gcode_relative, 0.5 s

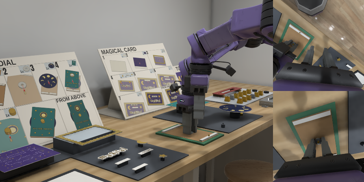R 464 174 16, 0 0 -100, -32 -95 0, 22. L 400 290 107, 0 0 -100, -22 98 0, 32. Camera 62 1436 411, 42 -88 -20, -90 -43 0

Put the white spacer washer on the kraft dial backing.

T1 G91 G1 X0.0 Y0.1 Z-0.4 A0.0 B0.0 C0.0 S37.5
